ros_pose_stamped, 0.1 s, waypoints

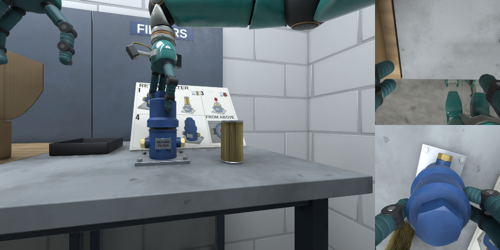R 527 5 131, 0 1 -100, 93 36 0, 56, tips 0 -37 145, 12 36 146, -12 36 146. L 465 236 212, -1 0 -100, 1 -100 0, 96, tips 0 57 146, 12 -56 147, -12 -56 147. Base. Head -7 0. Camera 180 -11 86, 99 -13 0, -13 -99 0
right_pose: {position: {x: 0.5271, y: 0.0048, z: 0.1312}, orientation: {x: -0.567, y: -0.824, z: -0.004, w: 0.001}}
right_gripper: {position: 0.0560}
right_thumb: {thumb_x: 0.0000, thumb_y: -0.0370, thumb_z: 0.1452}
right_index: {index_x: 0.0115, index_y: 0.0360, index_z: 0.1462}
right_middle: {middle_x: -0.0115, middle_y: 0.0364, middle_z: 0.1464}
left_pose: {position: {x: 0.4649, y: 0.2364, z: 0.2117}, orientation: {x: 1.000, y: 0.004, z: -0.005, w: 0.000}}
left_gripper: {position: 0.0962}
left_thumb: {thumb_x: 0.0000, thumb_y: 0.0570, thumb_z: 0.1457}
left_index: {index_x: 0.0115, index_y: -0.0563, index_z: 0.1467}
left_middle: {middle_x: -0.0115, middle_y: -0.0563, middle_z: 0.1467}
base: {forward: 0.0000, left: 0.0000, turn_left: 0.000}
head: {pan: -0.126, tilt: 0.001}

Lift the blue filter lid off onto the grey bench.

right_pose: {position: {x: 0.5282, y: 0.0043, z: 0.1320}, orientation: {x: -0.445, y: -0.896, z: -0.003, w: 0.003}}
right_gripper: {position: 0.0417}
right_thumb: {thumb_x: 0.0000, thumb_y: 0.0009, thumb_z: 0.1313}
right_index: {index_x: 0.0115, index_y: 0.0062, index_z: 0.1383}
right_middle: {middle_x: -0.0115, middle_y: 0.0056, middle_z: 0.1376}
left_pose: {position: {x: 0.4650, y: 0.2361, z: 0.2113}, orientation: {x: 1.000, y: 0.000, z: 0.000, w: 0.001}}
left_gripper: {position: 0.0964}
left_thumb: {thumb_x: 0.0000, thumb_y: 0.0573, thumb_z: 0.1457}
left_index: {index_x: 0.0115, index_y: -0.0563, index_z: 0.1463}
left_middle: {middle_x: -0.0115, middle_y: -0.0563, middle_z: 0.1463}
base: {forward: 0.0006, left: -0.0002, turn_left: 0.000}
head: {pan: -0.126, tilt: -0.001}
